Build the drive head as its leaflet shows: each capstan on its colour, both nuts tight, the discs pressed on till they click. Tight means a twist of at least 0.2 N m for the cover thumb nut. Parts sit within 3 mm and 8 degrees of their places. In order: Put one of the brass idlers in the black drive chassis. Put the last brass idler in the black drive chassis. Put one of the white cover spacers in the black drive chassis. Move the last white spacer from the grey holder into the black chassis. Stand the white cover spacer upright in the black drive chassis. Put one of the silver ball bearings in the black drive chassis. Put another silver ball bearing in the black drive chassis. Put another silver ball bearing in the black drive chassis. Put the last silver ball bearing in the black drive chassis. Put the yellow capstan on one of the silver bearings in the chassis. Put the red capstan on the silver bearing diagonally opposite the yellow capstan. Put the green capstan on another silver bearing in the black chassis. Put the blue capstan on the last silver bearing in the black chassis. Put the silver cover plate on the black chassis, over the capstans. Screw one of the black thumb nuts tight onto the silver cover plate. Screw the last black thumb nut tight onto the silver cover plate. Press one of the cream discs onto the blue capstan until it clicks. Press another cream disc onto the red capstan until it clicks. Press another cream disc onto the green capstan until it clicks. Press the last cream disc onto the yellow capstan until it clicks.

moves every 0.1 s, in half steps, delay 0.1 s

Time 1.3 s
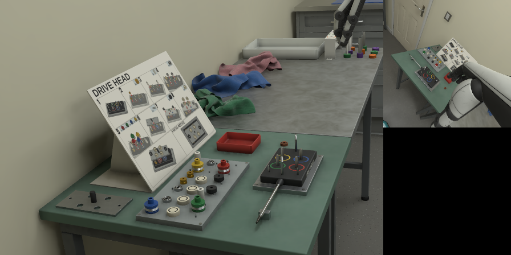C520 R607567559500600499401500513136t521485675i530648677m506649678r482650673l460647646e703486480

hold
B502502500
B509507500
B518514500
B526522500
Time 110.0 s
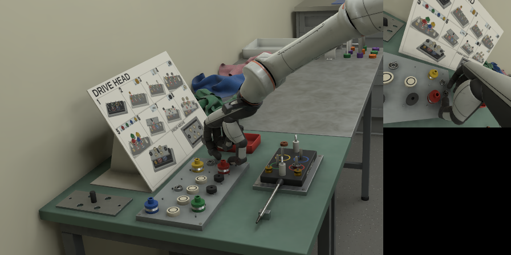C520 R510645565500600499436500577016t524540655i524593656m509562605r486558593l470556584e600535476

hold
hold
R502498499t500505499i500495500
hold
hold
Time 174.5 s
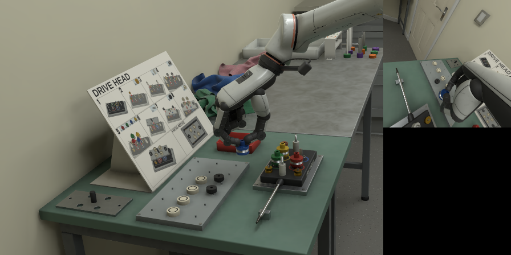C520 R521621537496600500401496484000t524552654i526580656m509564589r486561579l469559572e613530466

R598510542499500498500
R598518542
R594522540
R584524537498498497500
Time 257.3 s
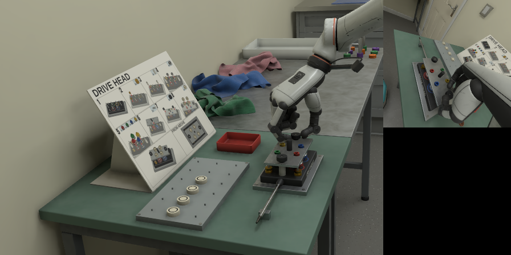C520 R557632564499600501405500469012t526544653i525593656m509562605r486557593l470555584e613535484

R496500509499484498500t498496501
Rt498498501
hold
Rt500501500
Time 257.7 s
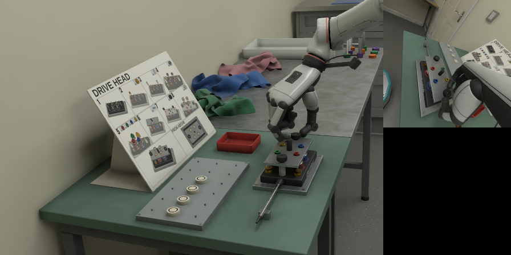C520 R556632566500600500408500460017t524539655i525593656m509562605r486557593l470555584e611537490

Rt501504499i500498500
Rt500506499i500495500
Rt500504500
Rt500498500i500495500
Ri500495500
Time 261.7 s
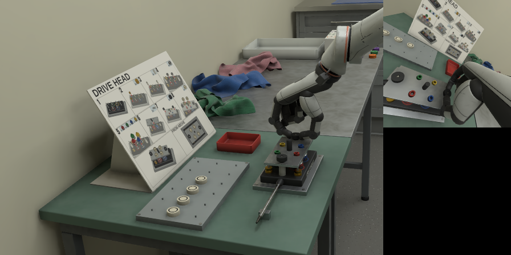C520 R557633566499600500423500564008t522545654i527585656m509564589r486561579l469559572e619529460

R502496499t500499500
R502494499t501498499i500501499
R500488500t500498500i499502499
R496476498t500492501i498509499m500499505r500498503l500499502
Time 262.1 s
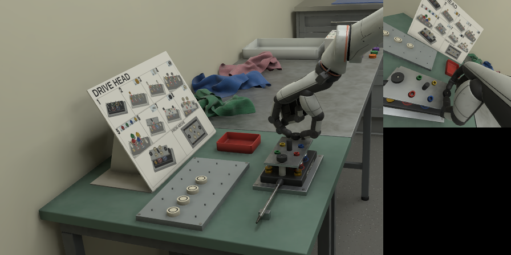C520 R557632566499600500423500564012t521543654i526587657m509564589r486561579l469559572e619529459

R487466494t501494501i498510500m500499508r500497509l501497508
R471462488t502497500i499507500m500500508r500499507l501498505
R449468480499502498500i500502500m500500509r500499504l502497505
R432482474m500499507r500500503l501498504
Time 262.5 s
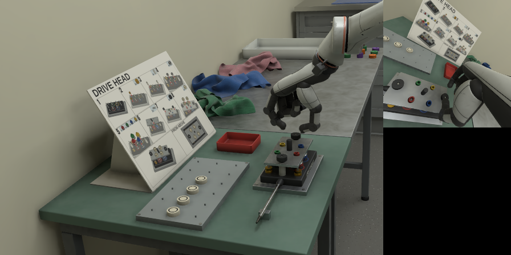C520 R554626565499600500423500564022t522536655i524597656m509563597r486558587l469557578e620529457

R419504468500504500500t501500500m500499506l501498504
R412518466r500500503
R409528465501504502500r500500503l500500502
R409532465501504502500r500500503
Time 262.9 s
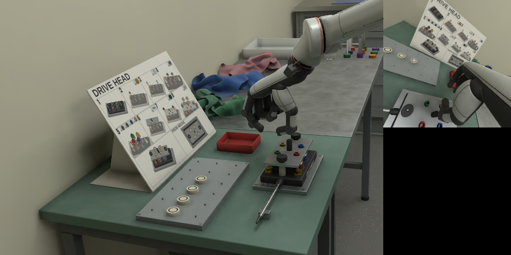C520 R537625559500600499425501566021t523537655i524597656m509562605r486558590l470554582e618529458

R409532465501504502500r500500503l500501502
R408532463
R409530465501502502500
R410528467501504502500
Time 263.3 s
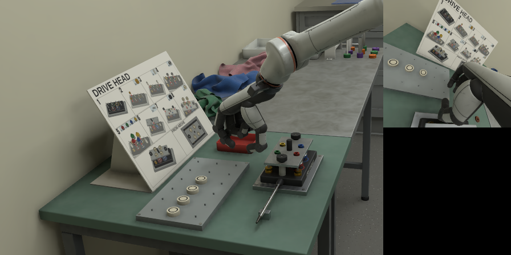C520 R518632551501600499427501569021t524537655i524597656m509562605r486558593l470555584e612530464

R415526466
R424522470500504504500
R440518476
R462514484
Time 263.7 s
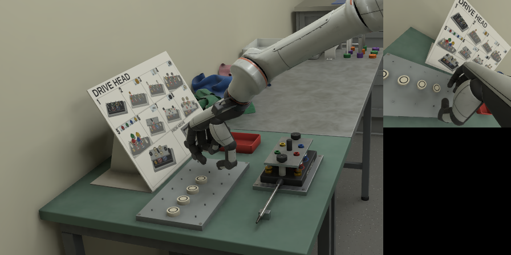C520 R499638544501600499429501571021t524537655i524597656m509562605r486558594l470555585e602532468

R480510491
R493504497
hold
hold
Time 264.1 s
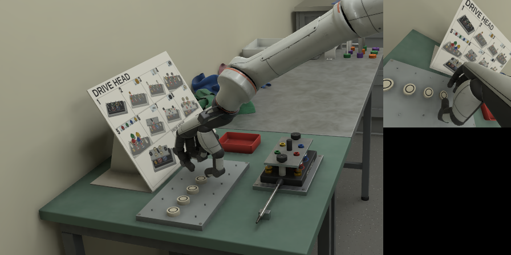C520 R493641542500600500429500571021t524537655i524597656m509562605r486558594l470555585e598534470

hold
hold
hold
R502512499
R502524499
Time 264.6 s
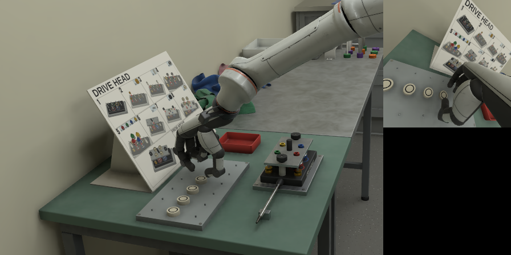C520 R493641542500600500429500571021t524537655i524597656m509562605r486558594l470555585e598534470

R502528499
R502520499
hold
R502502499
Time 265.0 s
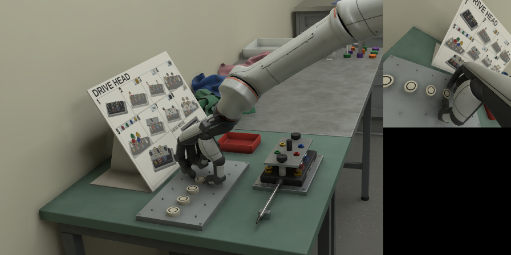C520 R493646542500600499430500571021t524537655i524597656m509562605r486558594l470555585e597534471

hold
hold
Rt501505500i500496501
hold
Ri500496501
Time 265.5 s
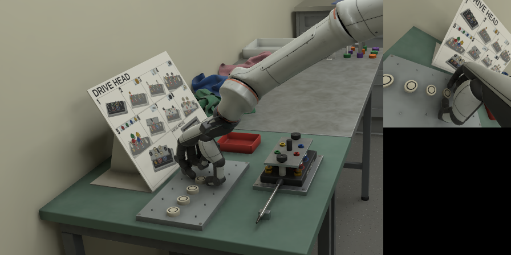C520 R493646542500600500430500571018t524539655i524596656m509562605r486558594l470555585e597534471

Rt500502500i501495500
Rt500497500i501494500
hold
Ri501494499
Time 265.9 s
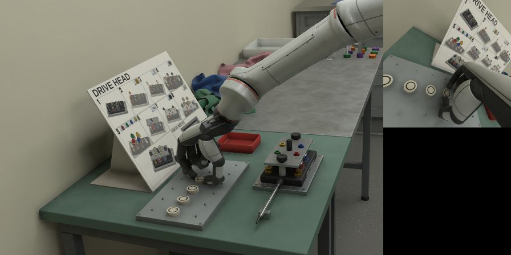C520 R493646542499600500430500571016t524540655i524592657m509562605r486558594l470555585e597534471

Ri501495500
Ri500495500
Rt500506498i500496498m500500499r500500499l501500499
Rt501513496i501491495m500500496r500500496l501501497
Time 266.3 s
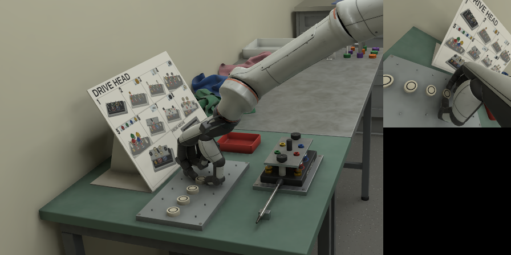C520 R493646542500600500429500571015t524538655i525587657m509562605r486558594l470555585e597534471

Rt502518494i503485492m500500495l501501496
R503492498t502518493i503484491m500500495r500500496l501501496
R502480499t502519493i504482491m500500495r500500496l501501496
R507460500m500500496r500500496
